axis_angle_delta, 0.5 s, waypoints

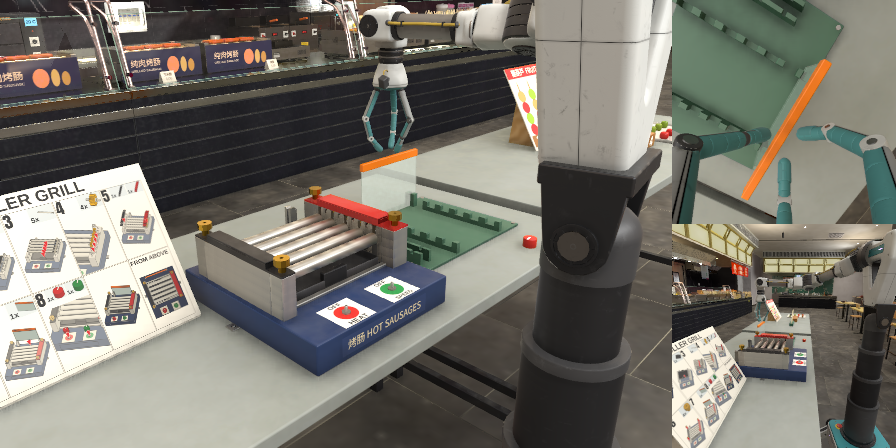R 625 -569 963, 0 0 -100, 99 -15 0, 33, tips 0 -23 199, 20 11 199, -20 12 200. Base. Camera -140 641 1326, 57 -73 -37, -80 -61 -2

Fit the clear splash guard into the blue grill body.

position: 0.1 -0.2 -3.2; rotation: -0.18 0.55 -0.82 0.1; gripper: 3.4; thumb: 0.0 0.1 0.0; index: 0.0 0.0 0.0; middle: 0.0 0.0 0.0
base: 0.0 0.0 0.0
